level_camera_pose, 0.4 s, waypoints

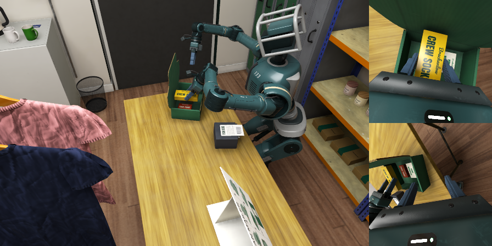R 33 936 1486, -16 86 -48, 14 50 86, 70. L 1 970 1216, -57 82 9, 16 0 99, 59. Base. Camera 1884, -1 70 71, 100 2 0
R508734622484586452514550586070 L500743554443582509516500599059 B500500500

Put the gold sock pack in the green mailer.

L500752554443582509516500599057
